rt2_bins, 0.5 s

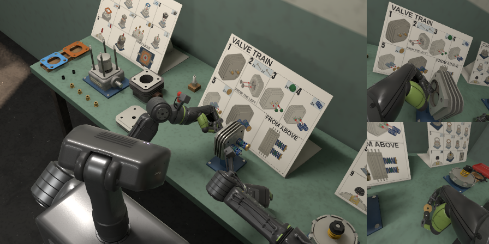R 482 -59 27, 30 24 -92, 59 -81 -2, 9, tips 17 29 106, 18 63 108, 7 44 67, -10 41 60, -21 41 54. L 575 128 115, 13 -82 -56, -99 -16 1, 0, tips 21 -44 80, 20 -34 118, 6 -44 74, -10 -40 66, -22 -39 60. Base. Camera -231 -403 1127, 53 46 -71, 65 -76 0

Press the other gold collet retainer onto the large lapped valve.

0 134 136 146 186 134 130 237 128 128 128 128 128 128 128 128 128 128 128 128 128 128 128 105 126 128 128 128 128 255 128 128 128 123 112 137 128 128 128 128 128 128 128 128 128 127 128 128
